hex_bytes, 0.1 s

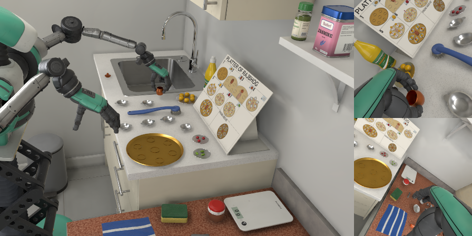R -210 564 911, 0 100 0, 99 0 16, 96, tips 15 -12 123, 21 106 124, 4 106 125, -13 107 122, -28 104 102. L -39 757 1602, 0 100 1, -98 -1 18, 32, tips 15 -22 125, 24 -68 125, 6 -70 125, -10 -40 63, -21 -39 57. Base. Camera 813, 3 50 87, 100 -6 0

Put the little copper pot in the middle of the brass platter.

80080080080080080000080080080080080080080080080080080080080080080086A88E73680280D80ED138008008008008008008008008008008008007FE7F47EE800800800
